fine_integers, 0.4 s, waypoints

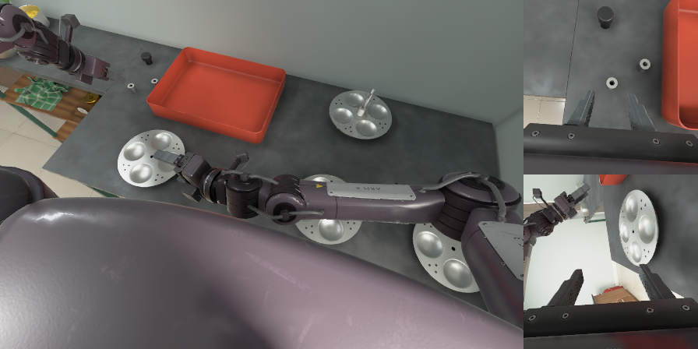R 281 297 892, 16 93 -33, -5 -32 -95, 80. L 511 643 850, 51 0 -86, 1 -100 1, 46. Base. Camera 113 24 1367, 41 14 -90, 33 -94 0
28101,29711,89242,-18975,1592,-1122,7966,51087,64324,85034,30284,216,8219,4581,0,0,0

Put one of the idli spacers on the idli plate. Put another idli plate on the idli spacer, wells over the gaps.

28324,31860,82686,-17700,1581,-1333,7966,53874,64176,80257,30475,388,8106,4581,14,-15,-2
